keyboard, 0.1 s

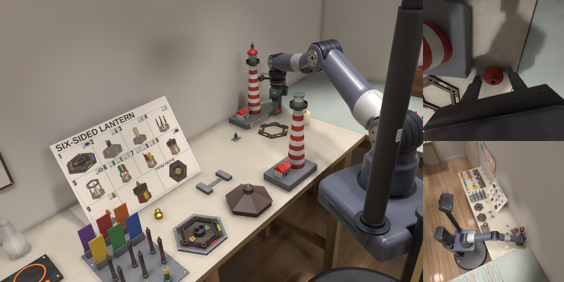R 237 755 1483, 0 100 -1, 38 1 93, 59. Base. Camera 772, -4 52 85, 100 8 0

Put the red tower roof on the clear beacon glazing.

> x27
